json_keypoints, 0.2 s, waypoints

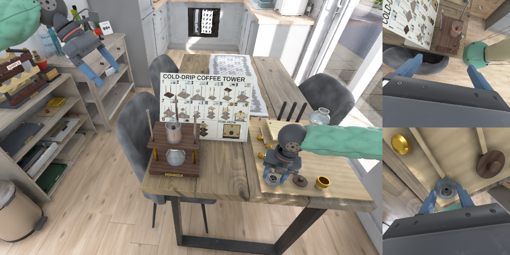R 528 -357 32, 0 0 -100, -47 -88 0, 50. L 737 203 379, -10 -52 -85, -98 19 0, 110. Base. Camera 145 -9 646, 75 -7 -66, -9 -100 0
{"right": {"points": [527.3, -357.6, 152.4, 544.2, -326.6, 32.5, 511.3, -388.2, 32.3]}, "left": {"points": [749.1, 265.5, 480.9, 672.7, 215.4, 379.5, 800.4, 190.9, 378.9]}, "base": [0.0, 0.0, 0.000]}

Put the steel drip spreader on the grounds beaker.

{"right": {"points": [527.1, -357.5, 152.5, 537.7, -338.5, 32.6, 517.5, -376.3, 32.5]}, "left": {"points": [749.2, 265.5, 480.8, 672.9, 215.4, 379.4, 800.5, 190.8, 378.7]}}
